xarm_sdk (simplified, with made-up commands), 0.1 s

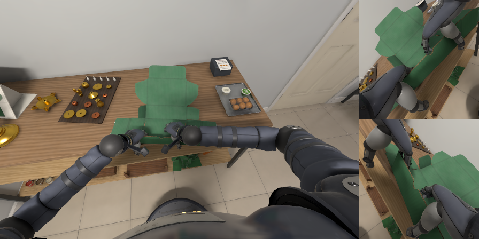R 456 -37 815, 5 2 -100, 91 42 6, 93, tips 15 -8 123, 22 105 124, 5 94 126, -13 107 122, -28 104 102. L 439 112 825, -3 1 -100, -90 43 3, 62, tips 15 -8 124, 21 -86 125, 4 -85 125, -12 -86 122, -28 -87 109. Base. Head -10 55. Camera 118 -12 1461, 57 -10 -82, -17 -98 0
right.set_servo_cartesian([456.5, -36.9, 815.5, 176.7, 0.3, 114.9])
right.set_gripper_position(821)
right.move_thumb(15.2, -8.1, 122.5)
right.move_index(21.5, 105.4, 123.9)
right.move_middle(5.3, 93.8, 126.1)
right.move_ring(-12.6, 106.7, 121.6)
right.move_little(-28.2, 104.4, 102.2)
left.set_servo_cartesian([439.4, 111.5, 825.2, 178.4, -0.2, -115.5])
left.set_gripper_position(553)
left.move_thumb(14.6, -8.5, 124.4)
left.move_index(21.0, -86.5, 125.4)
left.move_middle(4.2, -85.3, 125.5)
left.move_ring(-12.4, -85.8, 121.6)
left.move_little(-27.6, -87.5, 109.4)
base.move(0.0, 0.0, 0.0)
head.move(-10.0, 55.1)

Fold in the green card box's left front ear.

right.set_servo_cartesian([452.3, -40.5, 802.8, 179.8, 0.0, 114.7])
right.set_gripper_position(707)
right.move_thumb(15.7, -7.9, 122.7)
right.move_index(21.6, 105.5, 123.9)
right.move_middle(5.3, 83.8, 128.1)
right.move_little(-28.2, 104.3, 102.2)
left.set_servo_cartesian([427.6, 108.5, 823.1, 177.9, -0.3, -112.5])
left.set_gripper_position(542)
left.move_thumb(14.5, -8.6, 124.4)
left.move_index(21.0, -84.3, 126.3)
left.move_middle(4.2, -86.0, 125.5)
left.move_ring(-12.4, -86.0, 121.6)
base.move(0.1, 0.0, 0.0)
